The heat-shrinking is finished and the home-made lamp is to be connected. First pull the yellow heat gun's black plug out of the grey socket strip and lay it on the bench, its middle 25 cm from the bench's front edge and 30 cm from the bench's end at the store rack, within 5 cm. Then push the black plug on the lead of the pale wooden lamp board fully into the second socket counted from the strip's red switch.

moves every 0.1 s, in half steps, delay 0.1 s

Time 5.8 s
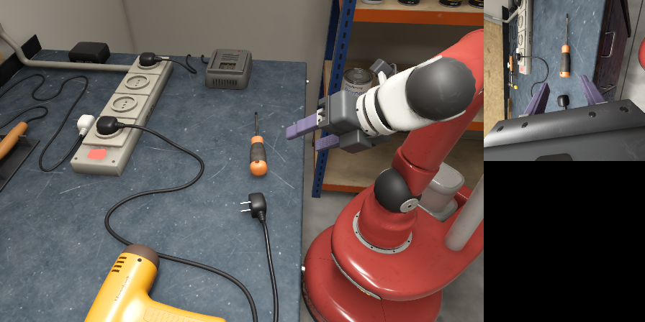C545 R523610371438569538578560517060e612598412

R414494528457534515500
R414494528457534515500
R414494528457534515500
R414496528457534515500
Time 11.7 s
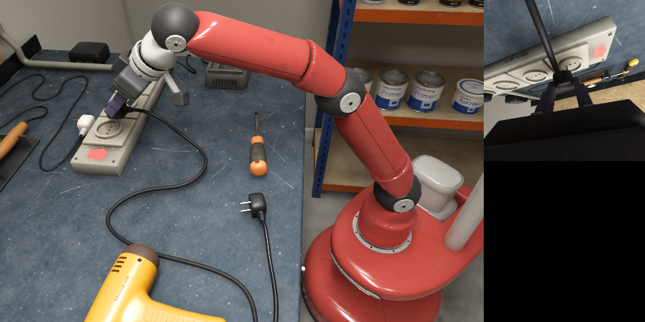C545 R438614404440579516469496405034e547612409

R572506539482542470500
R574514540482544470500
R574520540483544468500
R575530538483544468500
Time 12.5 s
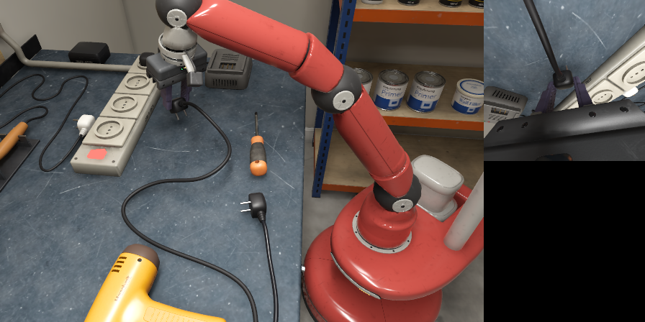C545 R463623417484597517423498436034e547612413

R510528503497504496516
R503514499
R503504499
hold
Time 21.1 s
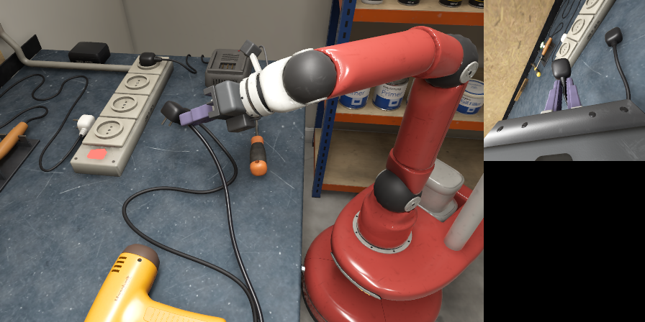C545 R471606383416551517546553571011e595597412

R447504564536470472500
R446504566536470472500
R448506567535468473500
R446508571533470473500
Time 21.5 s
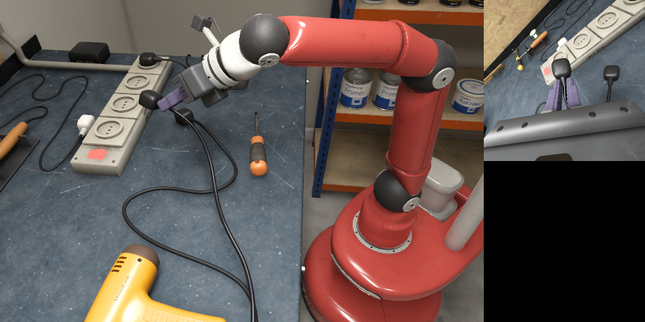C545 R460607396425564514537523590011e583598409

R442510578533470473500e409520500
R439514583532472474500
R441518584529476477500
R448520570523480483500
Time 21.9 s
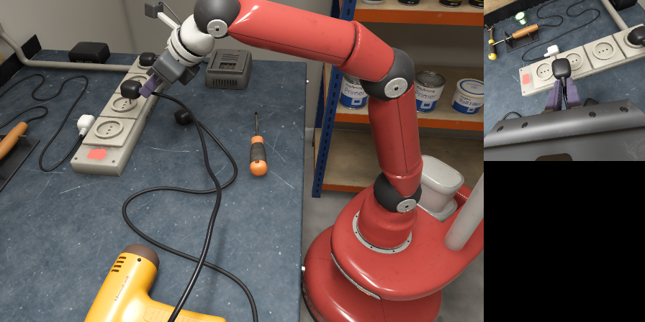C545 R448609411434574515522499598011e569601409

R461522547515488490500
R475520525506494497500
R489512508
R499504502502498501500
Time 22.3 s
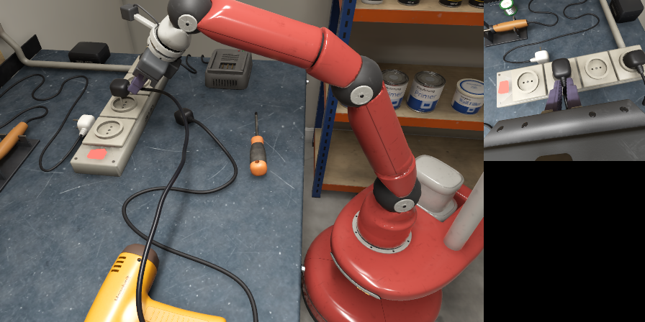C545 R440615419438577517514489598011e556607412

hold
hold
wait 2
R503498499
R504498497
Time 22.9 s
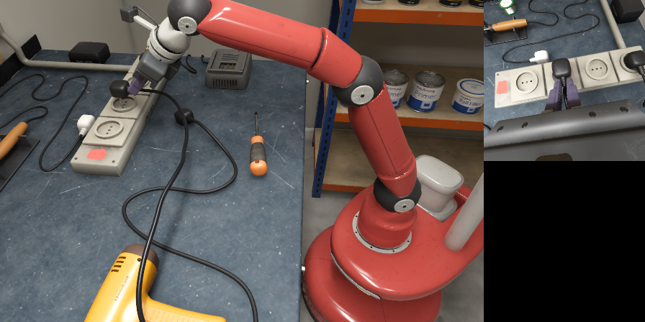C545 R441615419438576517513489598011e556606411

hold
hold
hold
R502508501
R503518499498498499500
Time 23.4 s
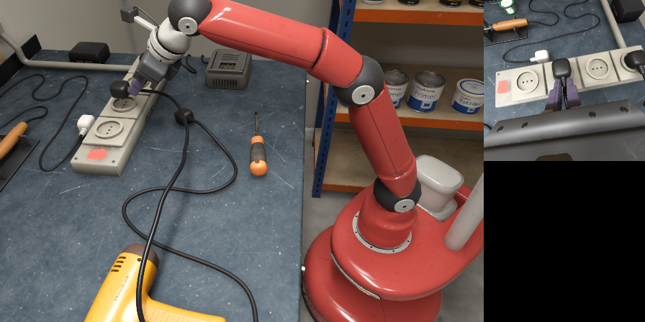C545 R441615419438576517513489598011e557606411

R503520499
R502518501
R502516501
R502516501
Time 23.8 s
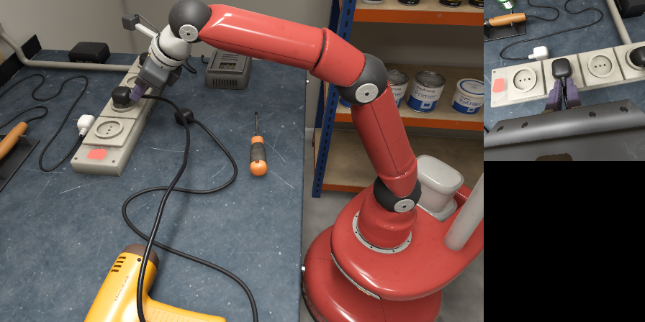C545 R441619419438577516513490599011e559605412

R503516499
R502512501
R502506501
hold
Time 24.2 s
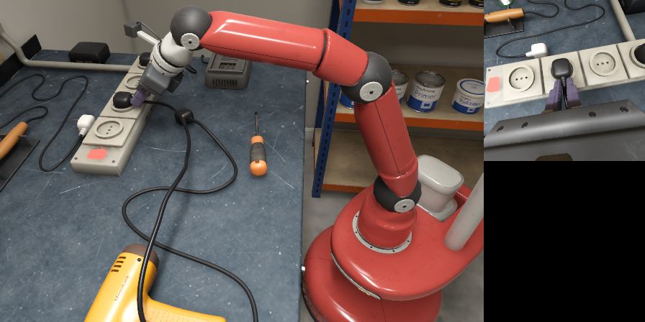C545 R441622419437576516513490599011e560605412

hold
R502502501
R502496501
R502494501
hold
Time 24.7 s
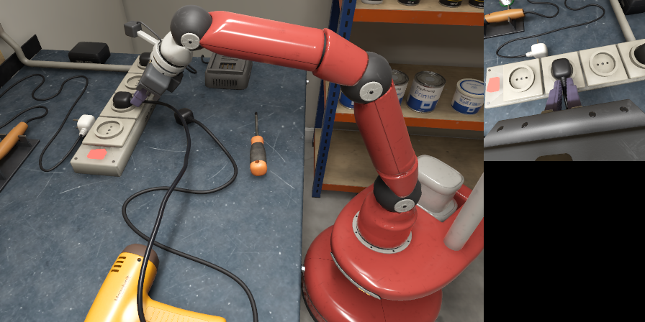C545 R441621419438577516513490599011e559605412

R502494501
hold
R503494499501500503500
hold
hold
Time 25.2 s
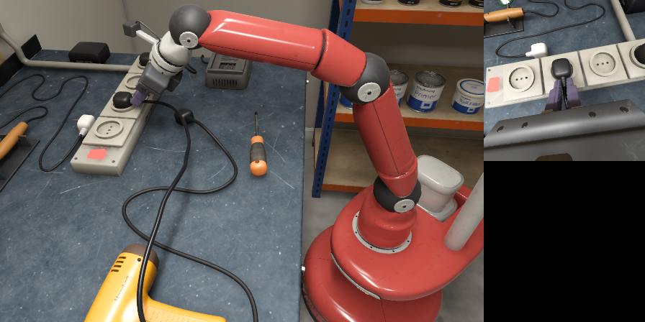C545 R441621419438577516513489599011e559605412

R503496499
R502500501499500502521
hold
R502500501500500500500
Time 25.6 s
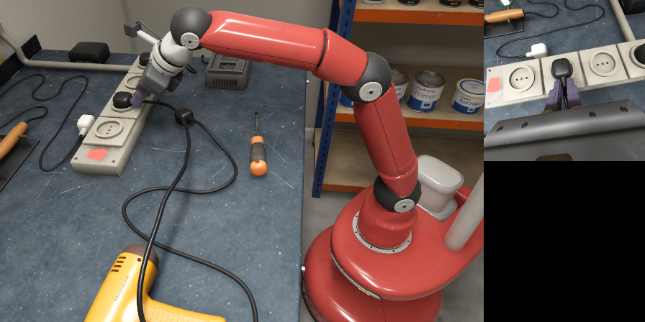C545 R441622419438576516513490599026e560605412

hold
R503498499
R511484497
R523470495
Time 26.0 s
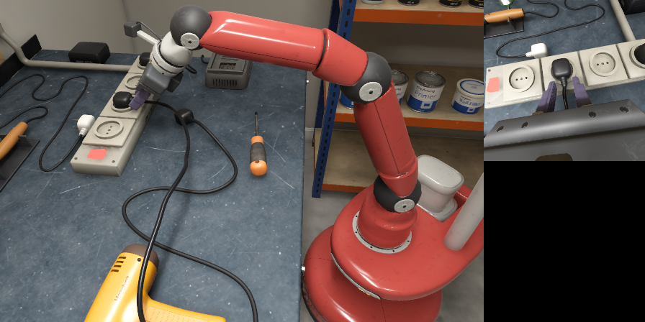C545 R441621418438577516513490599032e560605412

R536452492
R548442492
R559434491
R568430492
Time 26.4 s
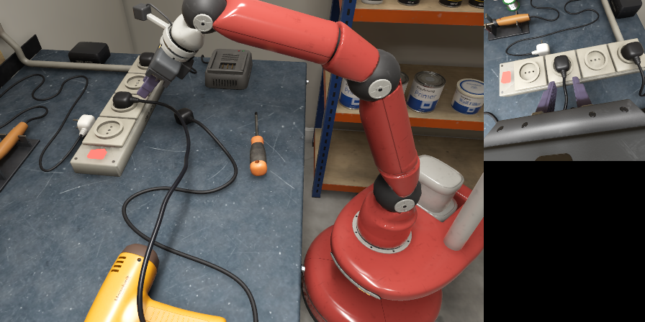C545 R450609417438577516513490599032e565602411

R567434493
R560440494
R546456495
R531470497
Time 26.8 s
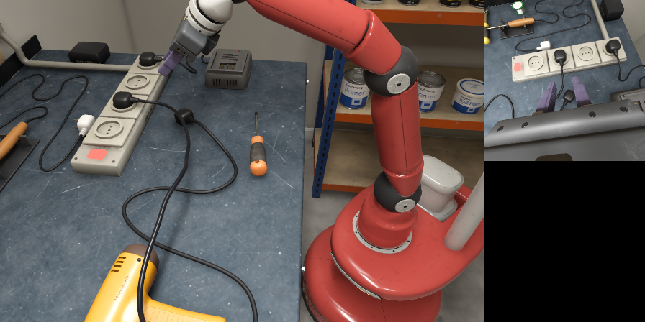C545 R463597415437576516513490599032e572600411

R516486500
R504494500
hold
hold
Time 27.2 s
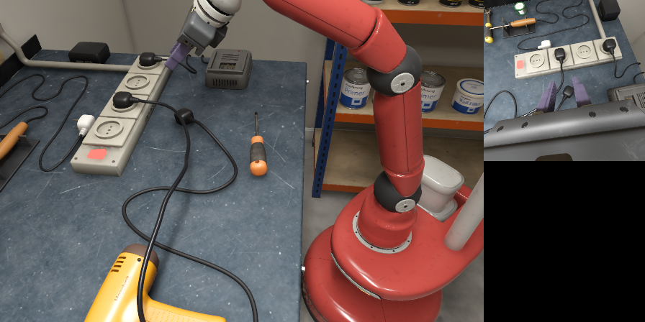C545 R464596415438577516513490599032e572600411

hold
hold
hold
R503500504
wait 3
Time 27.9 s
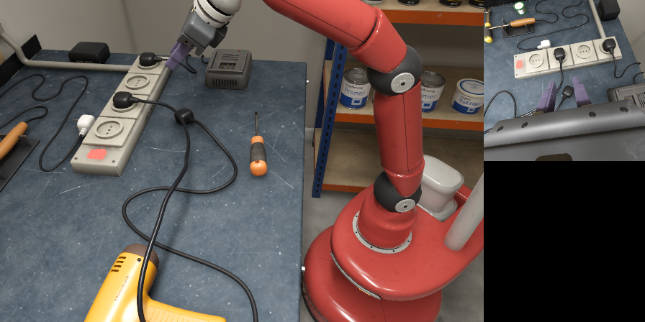C545 R464596415438577516513490599032e573600411

hold
hold
hold
R502498501
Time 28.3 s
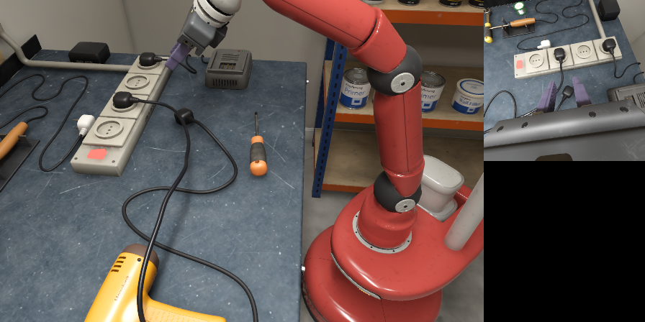C545 R464596415438577516513490599032e572600411

hold
hold
hold
hold
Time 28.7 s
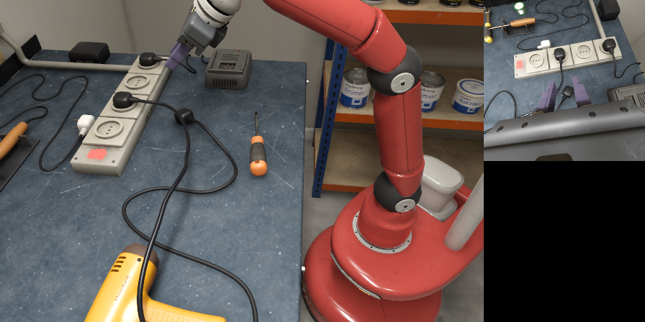C545 R464596415438577516513490599032e572600411

done
